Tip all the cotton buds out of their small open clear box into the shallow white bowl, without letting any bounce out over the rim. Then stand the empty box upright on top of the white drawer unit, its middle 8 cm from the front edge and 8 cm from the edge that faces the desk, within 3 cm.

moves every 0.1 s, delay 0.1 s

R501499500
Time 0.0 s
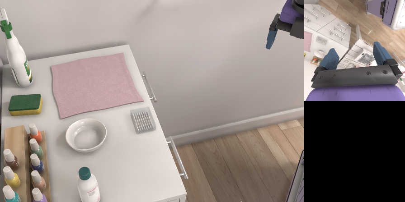C547 R582627405500600500587500450094e657511374

R498500501
R493502503499498500500
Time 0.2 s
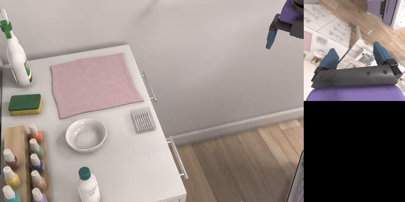C547 R582627405500600500587500450094e657511374

R483504505498497500500
R474507507497495499500
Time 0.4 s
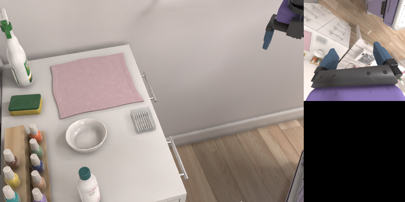C547 R579628406500600499588500452094e655511375

R466511508496494499500
R459514510495493500500
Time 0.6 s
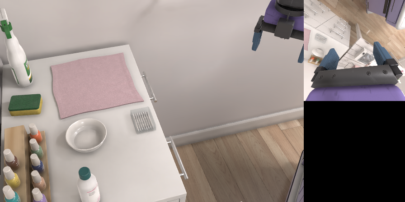C547 R573630408501600497589498455094e649513378

R456516511495492500500
R456518512495492500500
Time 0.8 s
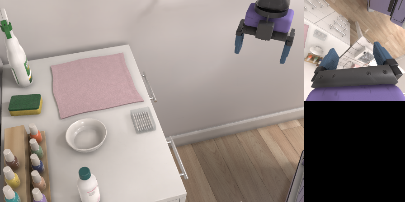C547 R563634410502600493592496460094e640517382

R457520511495492500500
R458521511495491500500
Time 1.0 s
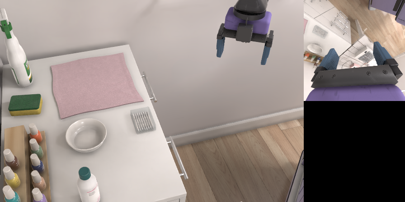C547 R553638413503599490594494466094e630522387

R459522510495491500500
R460524510495492501500
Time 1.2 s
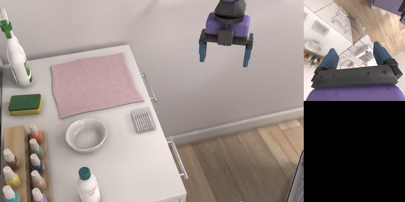C547 R544643415504599486596492473094e621528392

R461525510494492501500
R462526510494491501500
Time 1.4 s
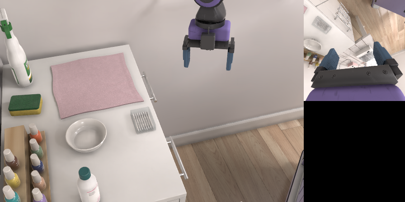C547 R535649417505598482598491480094e613535397

R461528509494491501500
R463529509494492501500
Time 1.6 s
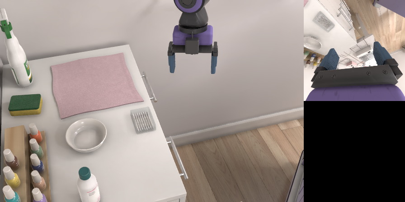C547 R526655419506597478599491487094e606543402

R465531509494491502500
R465532509494491502500
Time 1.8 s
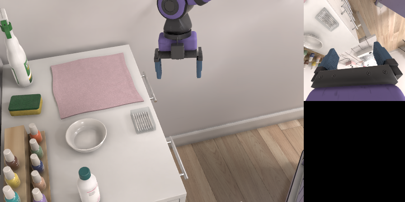C547 R518661421508596474599490494094e599553406

R466534508494491502500
R469536507493491502500
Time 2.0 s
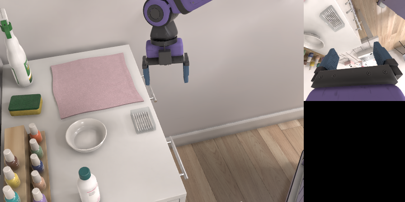C547 R510669423509595470600491501094e592564411

R472538507493490503500
R474539507493490503500
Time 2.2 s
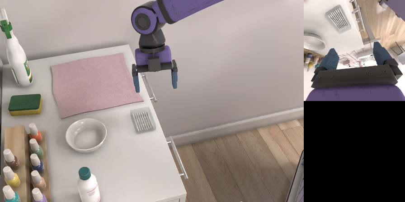C547 R503677425510593466599493509094e587576414

R478538506493491503500
R483535504493492503500
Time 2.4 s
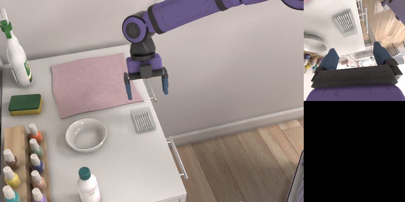C547 R499684426510592463599495515094e582589417

R489527503495494502500
R494518501497496502500
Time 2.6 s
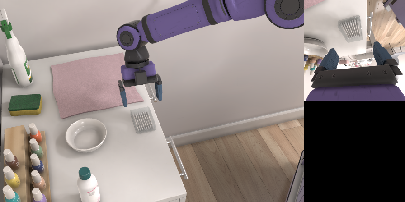C547 R495692427511590459598498522094e579602418

R497509501498497501500
R500503501
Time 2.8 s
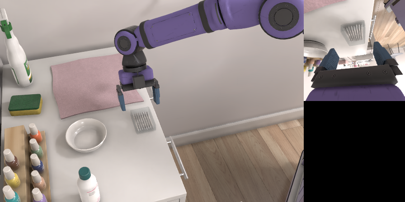C547 R493696427512589457597499525094e578609418

hold
hold
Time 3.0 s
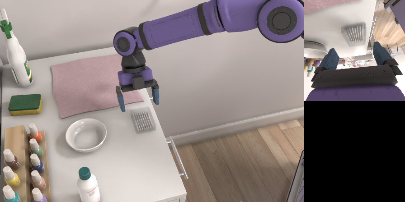C547 R493697427512589456596500526094e578612418

hold
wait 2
R502497500
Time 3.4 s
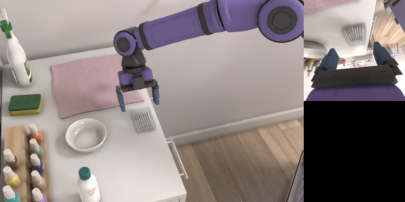C547 R493697427512589456596500526094e578611418

hold
hold
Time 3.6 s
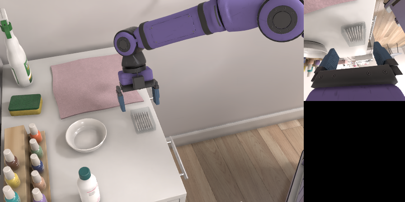C547 R493697427512589456596500526094e578611418

hold
R502502500500501501496
R503507500500501501492
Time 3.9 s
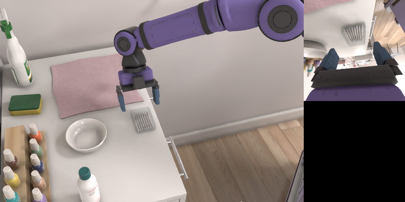C547 R493697427512589456596500526094e578611418

R504513500
R504517500
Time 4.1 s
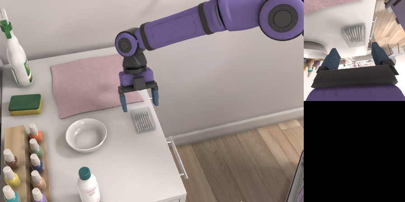C547 R493699427511589456597500525086e578611419

R503519500
R502517501500501500500
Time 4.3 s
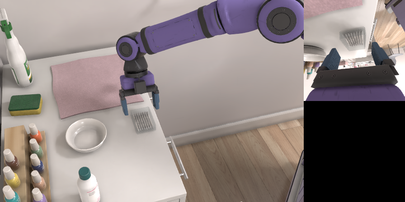C547 R494703427511589456597500525086e578613419

R502512500
R502507500500500501497
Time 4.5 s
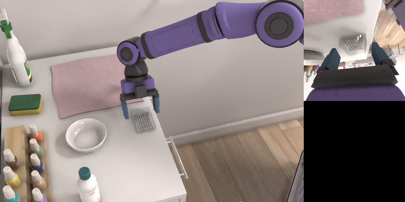C547 R494706427511589456597500525086e577616419

R501502500500500501497
hold
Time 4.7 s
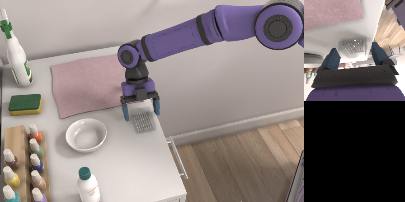C547 R494709427511589456597501525084e577617419

hold
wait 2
R501499500500500500460
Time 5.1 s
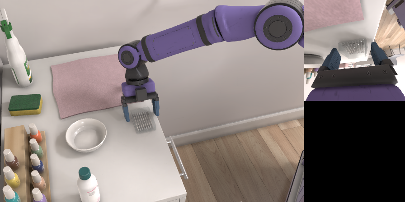C547 R494709427511589456597501525083e577617419

R501499500500500500460
R501498500500500500460
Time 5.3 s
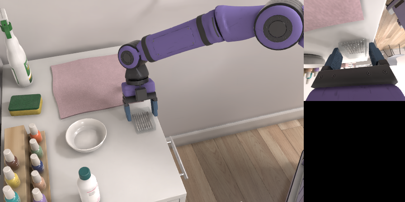C547 R494709427511589456597501525062e577617419

R501498501500500500490
R501496501500500500490
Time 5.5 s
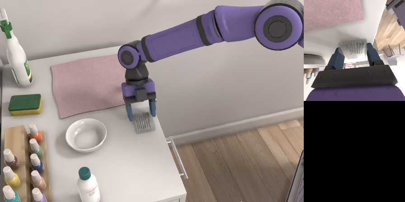C547 R494709427511589456597501525061e577618419

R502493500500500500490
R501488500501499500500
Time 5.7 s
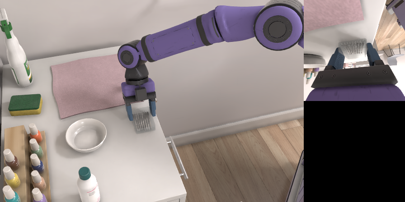C547 R494709427511589456597500525061e577617419

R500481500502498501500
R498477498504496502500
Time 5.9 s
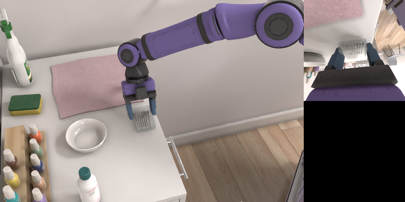C547 R494707427511589457597500525061e577615419

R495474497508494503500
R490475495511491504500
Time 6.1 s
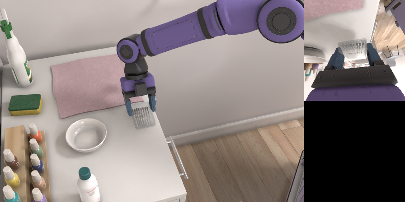C547 R494702427511591459596501528062e578611418

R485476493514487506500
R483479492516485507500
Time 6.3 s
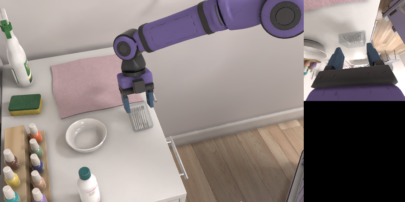C547 R491697426511594467594501534062e577605415

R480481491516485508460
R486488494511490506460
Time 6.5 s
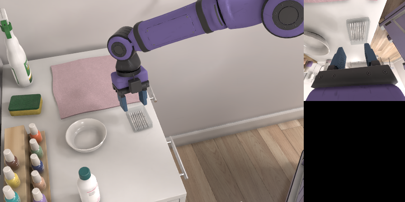C547 R487692424509598480590501544051e575601409

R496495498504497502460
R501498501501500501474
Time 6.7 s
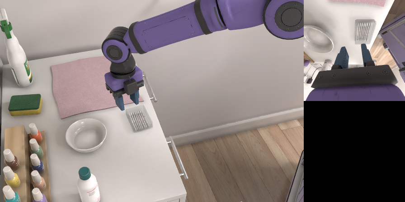C547 R484690423506599489586501551037e574599405

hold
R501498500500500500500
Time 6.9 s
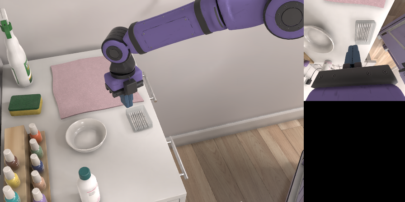C547 R483690423506599490585500552000e574598405

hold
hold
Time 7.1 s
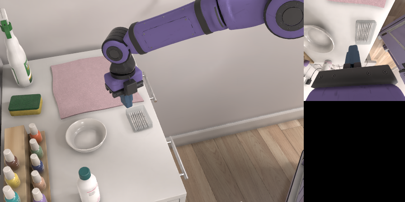C547 R483689423505599491585500552000e574598405

R502500501499501500540
R503501502497502499540
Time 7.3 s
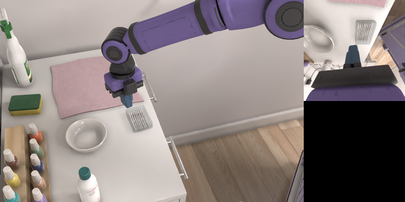C547 R483690423506599490585500552000e574598404

R505503504495503498540
R507505505494504497540
